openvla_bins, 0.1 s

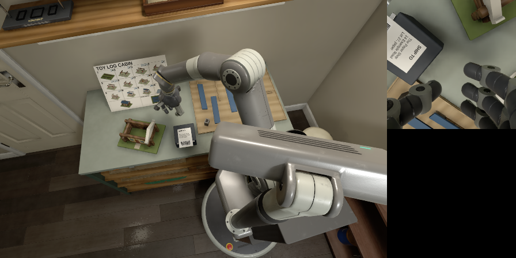R -107 -102 1132, 5 43 90, -71 -62 33, 27, tips 0 -26 175, 30 25 178, 0 25 178, -30 25 178. Base. Camera 1137, -7 -45 -89

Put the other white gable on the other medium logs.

149 116 132 130 139 151 51 128 128 128 128 128 128 128 128 128 128 128 128 128 128 128
